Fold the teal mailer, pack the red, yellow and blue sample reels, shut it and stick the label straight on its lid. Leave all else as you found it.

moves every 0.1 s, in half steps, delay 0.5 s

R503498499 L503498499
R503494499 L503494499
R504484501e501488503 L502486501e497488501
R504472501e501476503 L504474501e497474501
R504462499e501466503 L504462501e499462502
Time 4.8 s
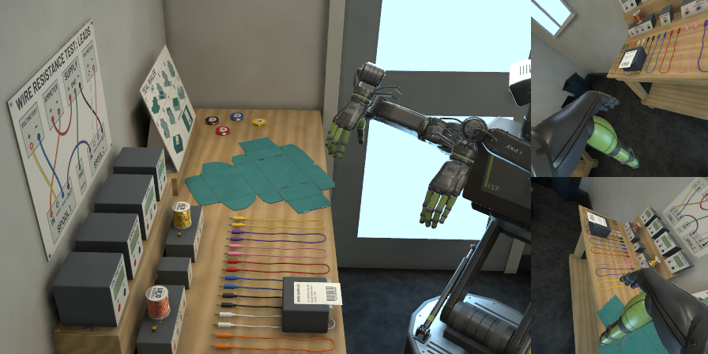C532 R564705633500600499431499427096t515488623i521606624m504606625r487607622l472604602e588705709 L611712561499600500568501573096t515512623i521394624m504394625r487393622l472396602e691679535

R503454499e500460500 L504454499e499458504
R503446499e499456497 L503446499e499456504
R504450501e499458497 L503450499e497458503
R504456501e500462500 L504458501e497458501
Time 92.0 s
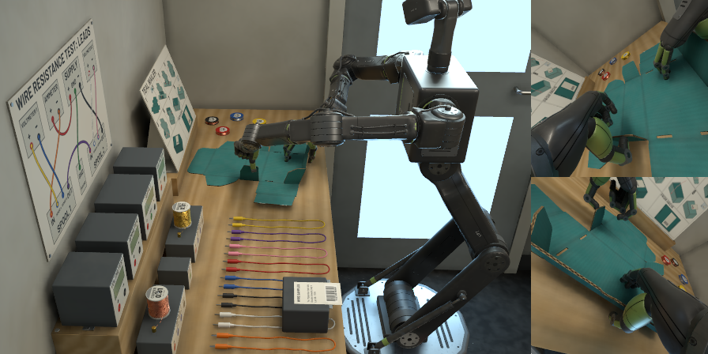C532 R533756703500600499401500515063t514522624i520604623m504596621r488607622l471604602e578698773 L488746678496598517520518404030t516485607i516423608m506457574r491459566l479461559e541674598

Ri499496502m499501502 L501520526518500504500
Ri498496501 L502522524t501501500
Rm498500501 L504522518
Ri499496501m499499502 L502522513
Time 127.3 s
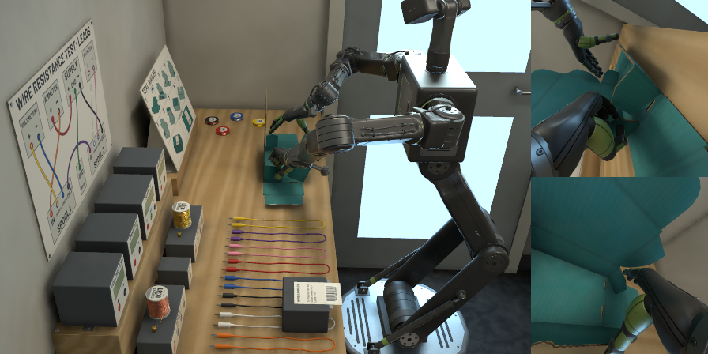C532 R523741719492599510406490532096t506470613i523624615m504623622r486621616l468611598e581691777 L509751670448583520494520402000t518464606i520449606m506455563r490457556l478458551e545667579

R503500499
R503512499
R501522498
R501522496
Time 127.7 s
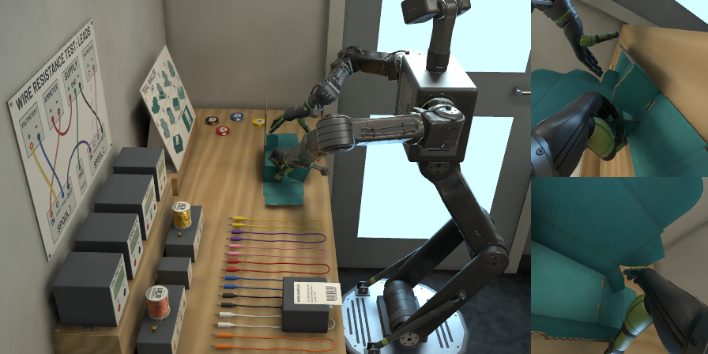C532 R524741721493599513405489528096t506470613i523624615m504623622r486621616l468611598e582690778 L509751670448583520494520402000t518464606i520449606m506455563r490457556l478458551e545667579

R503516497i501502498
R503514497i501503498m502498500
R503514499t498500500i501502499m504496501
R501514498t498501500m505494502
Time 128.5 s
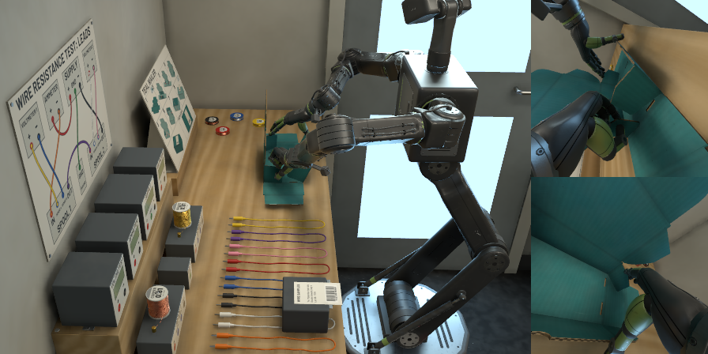C532 R524745721490599513405487528096t505470613i522627613m503626620r486621616l468611598e582693778 L509751670448583520494520402000t518464607i520449606m506455563r490457556l478458551e545668579

Rt500503502m497497503
R502512501 L503508499
R502514501t498499499m498503498 L503510499
R501516503t496499498 L503514499
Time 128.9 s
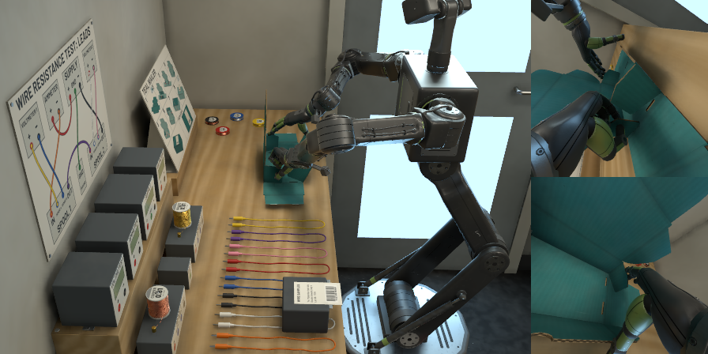C532 R524746720490599513405487528096t502471613i523630610m507622622r486621616l468611598e582693778 L509751670448583521494520402000t518464607i520449606m506455563r490457556l478458551e545668579

R499518502t496499498
Ri501496503m501503497 L503516499
R501516503t501500500m502502498
R501518504t501501501m503501500
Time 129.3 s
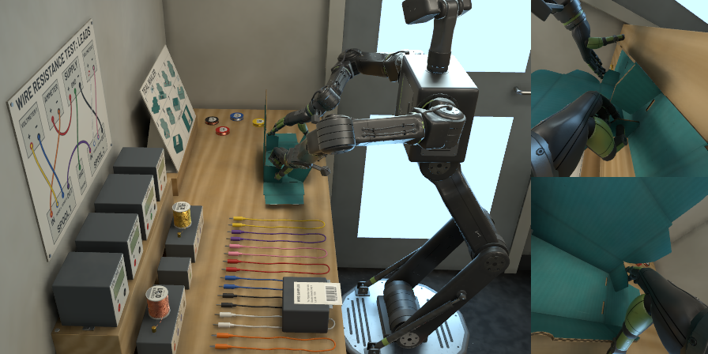C532 R524746720491599513405487528096t501472614i523631610m504621624r486621616l468611598e582693778 L509751670448583521494520402000t518464607i520450606m506455563r490457556l478458551e545668579

R499518504
hold
R499514504t494501499m500495503l499503497
R503500503499500497500t490502498m499492504 L503518499
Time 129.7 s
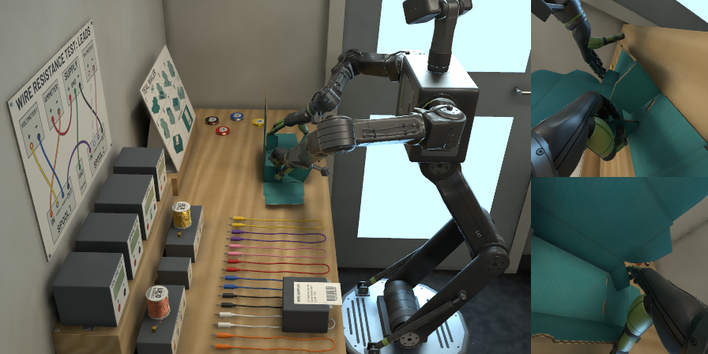C532 R524746720491599513405487528096t498471612i522633608m503625620r486621616l468611598e582693777 L509751670447582521494521402000t518464607i520450606m506455562r490457556l478458551e545668579

R510484501500500500500m499491505
R511474500t492502497m499491504 Lt502483489i502513492
R509472499t502499500m500498501
R507482498t505498501m500504498
Rt507498502m501507497
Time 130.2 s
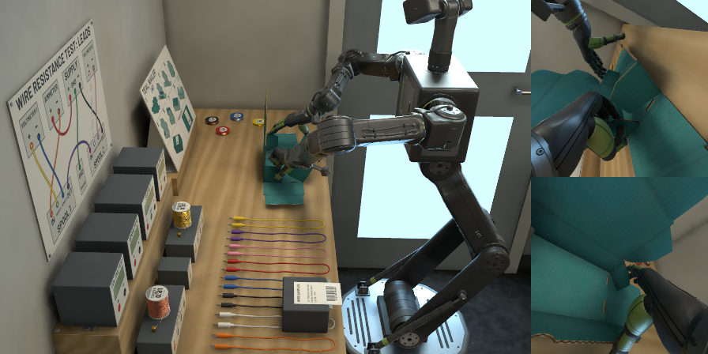C532 R524747720491599513405487528096t498472612i522634607m504626620r486621616l468611598e582694777 L509751670447582521494521402000t518464607i520450606m506455562r490457556l478458551e545668580

L503514497
L503516497
Rm500501499
R499498497
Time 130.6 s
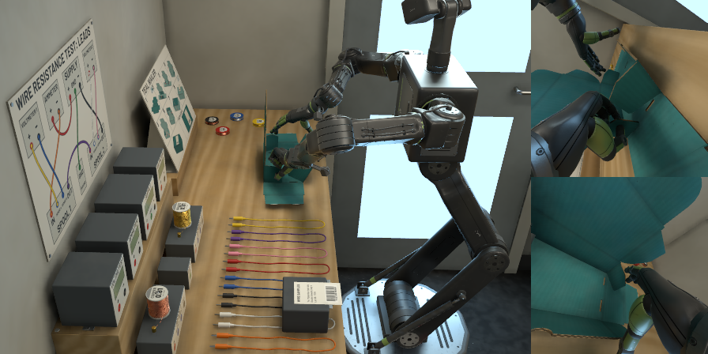C532 R526742720491599513405487528096t488474610i523629612m503616625r486621616l468611598e583692778 L509751670448583521494520402000t517464607i520450606m506454561r490457556l478458551e545668579

R494500498
hold
hold
hold
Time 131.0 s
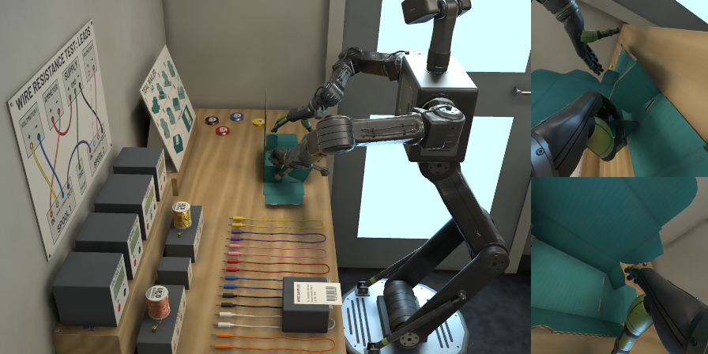C532 R526742720491599513405487528096t495474613i523629612m504623622r486621616l468611597e583692778 L509751670448583521494520402000t517464607i520450606m506454561r490457556l478458551e545668579

Ri500495504m500491503r501491504l503496503
hold
Ri499494504m500492502
Ri499492505
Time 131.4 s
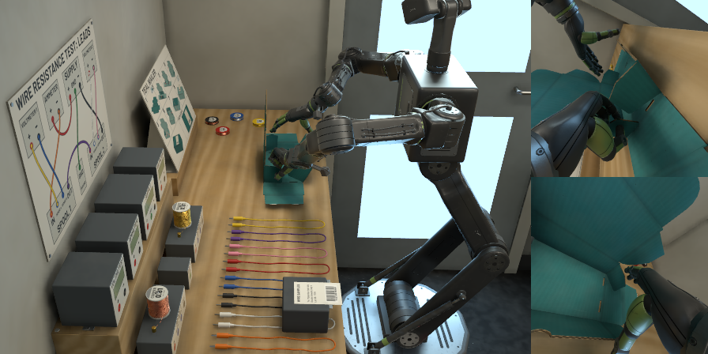C532 R525742720491599513405487528096t495474613i523629612m504623622r486621616l468611597e583692778 L509751670448583521494520402000t517464607i520450606m506454561r490457556l478458551e545668579

Ri499492505
Ri500493504
Ri500494503
hold
hold
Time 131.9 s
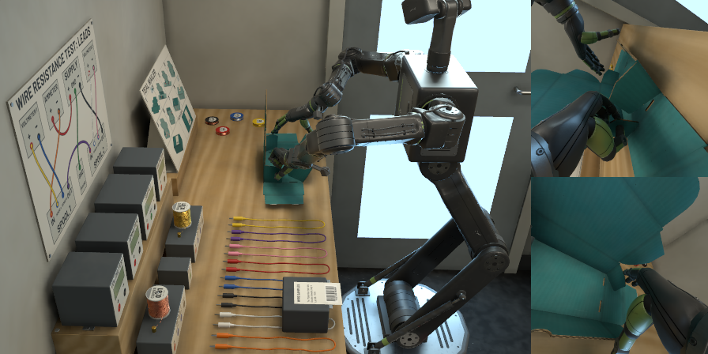C532 R526742720491599513405487528096t495474613i523622616m504614624r487613620l471608600e583692778 L509751670448583521494520402000t517464607i520450606m506454561r490457556l478458551e545668579

R504498501500500513500
R505498504500502523500
R501504503504502525500
R494508498505500521500
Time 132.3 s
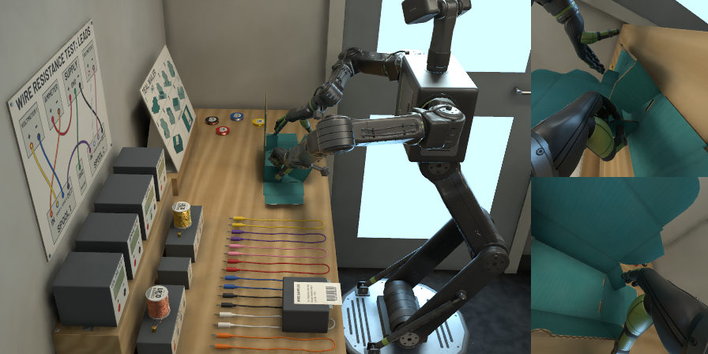C532 R526742720491599513405487528096t495474613i522613621m504613624r487613620l471608600e583692778 L509751670448583521494520402000t517464607i520450606m506454561r490457556l478458551e545668579

R489506496
R484500498500500500500
R483498500499500496500t500498498
R485498499498500493500t501497498
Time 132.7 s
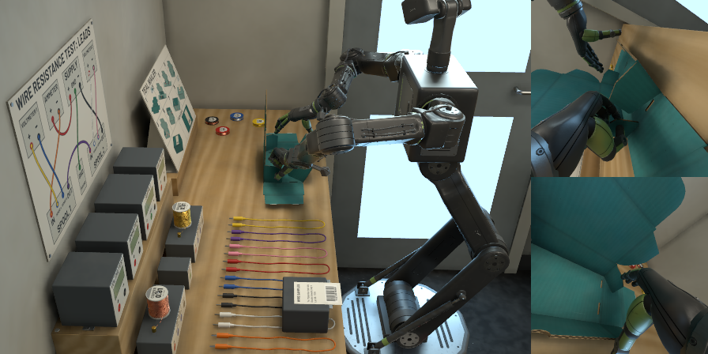C532 R526742721480597513407477529096t495474613i522612622m504613624r487613620l471608600e585693779 L509751670448583521494520402000t517464607i520450606m506454561r490457556l478458551e545668579

R490498499498500493500t502497499
R492498499t504498500
R496500499498500499500t505499501
Rt506499501
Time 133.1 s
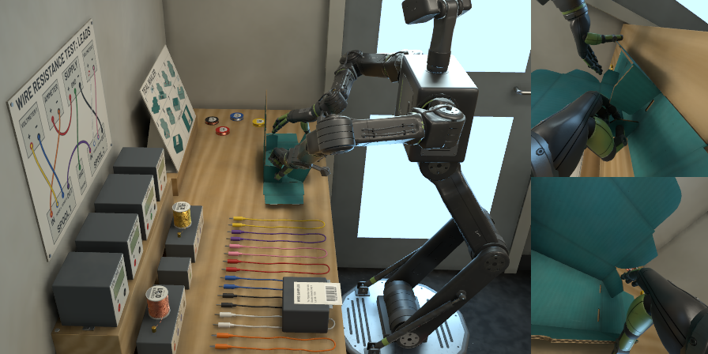C532 R523743721475596515408471528096t494473612i522612622m504613624r487613620l471608600e585695778 L509751670448583521494520402000t517464607i520450606m506454561r490457556l478458551e545668579

Rt505502503
Rt503503503
Rt503503503
R501508496t505502502
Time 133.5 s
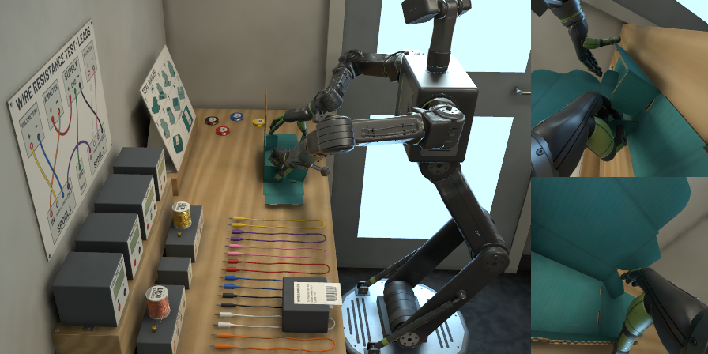C532 R521743721479597514407475528096t495471611i522612622m504613624r487613620l471608600e584694778 L509751670448583521494520402000t517464607i520450606m506454561r490457556l478458551e545668579

R502518494502502501500t506500501
R501522496t504498500
R499514497t497500499
R501516498t497501500i500499501m501497501
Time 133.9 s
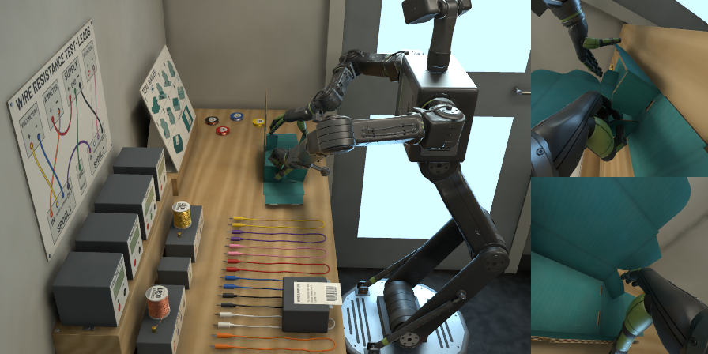C532 R521743721479597513407476528096t498473613i522612622m504613624r487613620l471608600e584694778 L509751670448583521494520402000t517464607i520450606m506454561r490457556l478458551e545668579

R500516500t500500499i500497501m502495501
R500518500t501500500i500495502m503492502
R500520500t500501501i500494503m504490503
R501522498t495502500i501497501m505489503 L503518497
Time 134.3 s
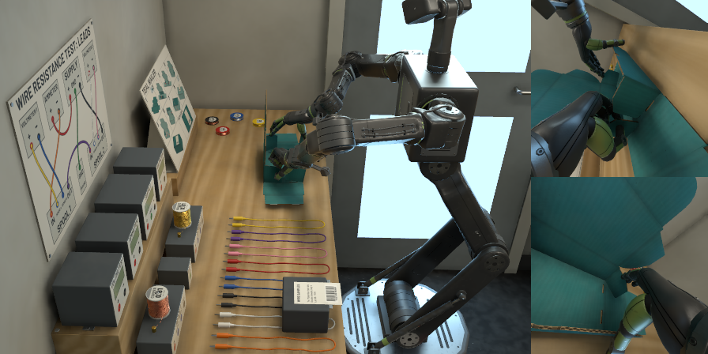C532 R521745720478597514408475529096t502473614i522613621m503615624r487613620l471608600e583696777 L509751670448583521494520402000t517464607i520450606m506454561r490457556l478458551e545668579

R503524499
Rt504496498i500499500m501499500
Rt510494499i500495502m501498501
Rt508495499 L503520499
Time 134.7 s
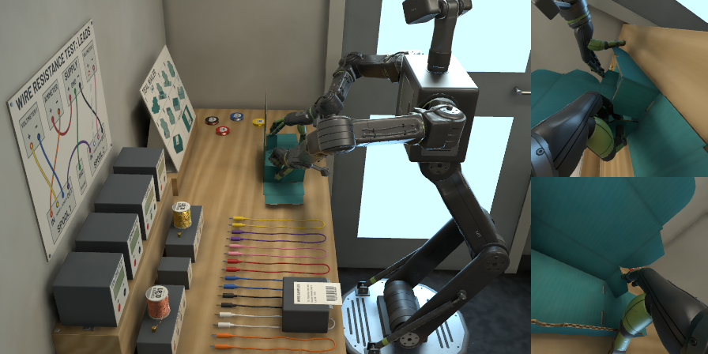C532 R521746720476596514408473529096t500473613i521612622m503615623r487613620l471608600e584697777 L509751670448583521494520402000t517464607i520450606m506454561r490457556l478458551e545668580

Rt503497499i501495503m503492504
Rt504498499m505489504
R498522499t502502502i502495503m506486504
Rt499513507m507486503
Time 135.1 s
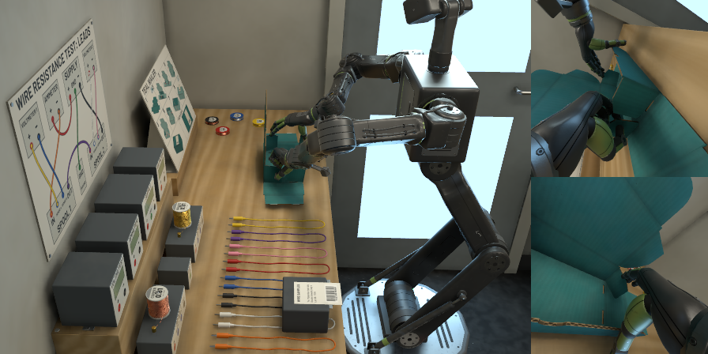C532 R521746720474595515409471529096t499472613i522614620m503616623r487613620l471608600e584697777 L509751670447582521494520402000t517464607i520450606m506454561r490457556l478458551e545669580

Rt497518509i502492503m507486503
Ri501492504m506486503
Ri500493503m505487503
Ri499497501m503488502
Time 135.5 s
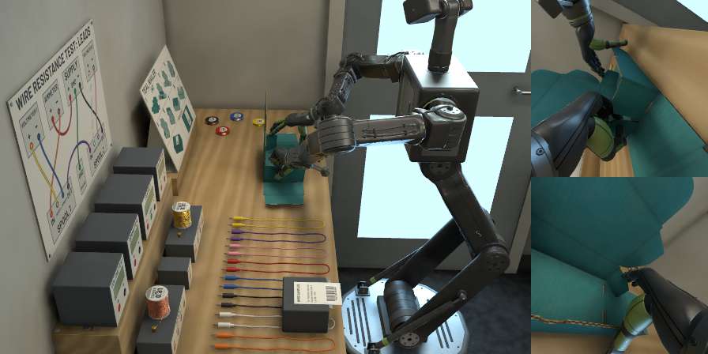C532 R521746720474595515409471529096t506468612i521614620m503617624r487613620l471608600e584697777 L509751670447582521494520402000t517464607i520450606m506454561r490457556l478458551e545669580

Ri497496502m502490502
Ri496500500m501491502
R499524502
hold
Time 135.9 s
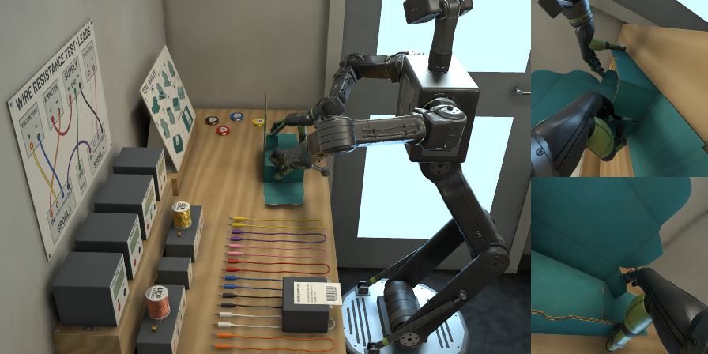C532 R521746720473595515409470530096t503485620i523611622m505612625r487613620l471608600e584697777 L509751670447582521494520402000t517464607i520450606m506454561r490457556l478458551e545669580

hold
hold
hold
R499524504
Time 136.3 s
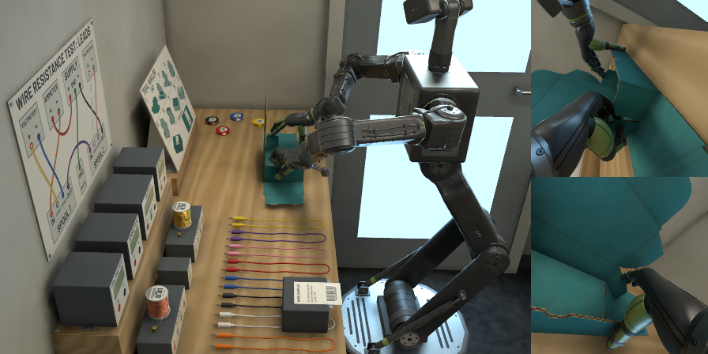C532 R521746720473595515409470529096t503486621i522612622m504613624r487613620l471608600e584698777 L509751670447582521494521402000t517464607i520450606m506454561r490457556l478458551e545669580

R499526504
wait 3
R499526504 L503510497t502490495i501507496m500500501
L503502497t500499500i500501500
L501500498t500502500i500498500
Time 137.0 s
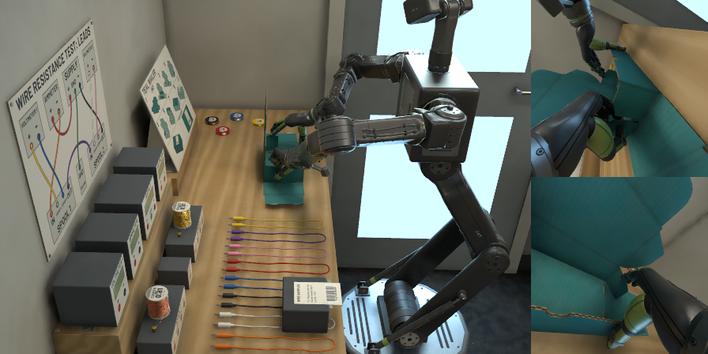C532 R521746720473595515409470529096t503486621i521613621m503614624r487613620l471608600e584698777 L509751670447582521494520402000t517464607i520450606m506454561r490457556l478458551e545669580

Lt500505501i500496500
Lt500510500i499488500m500500502r500501502l500501501
Lt500512500i498484500m500501504r500502504l500502504
Lt501506500i498488500m500501508r501503505l501503504
Lt501501500i499494501m500502512r500501506l501501505
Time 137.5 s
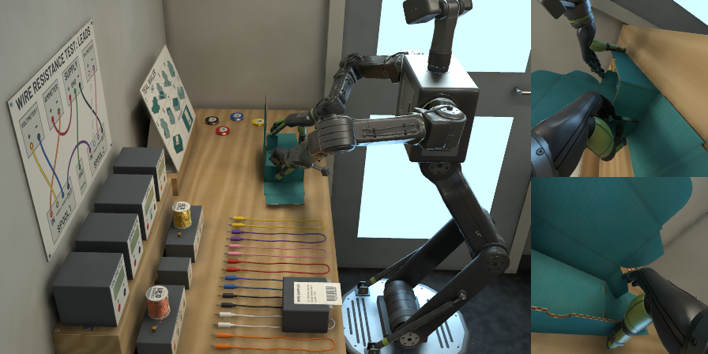C532 R521747720473595515409469529096t503486621i521613621m503615624r487613620l471608600e584698777 L509751670448583520494520402000t516464607i520450607m506454562r490457556l478458551e545668580

R501526504 Lm500501509
Ri501497502m502497501 L496502501t500499499m500500508r500500504l501500503
Ri502494502m503496501 L496496499m500500508l500500502
R499526504i502492503m504493502 L497488497m500500507r500500502l500500502
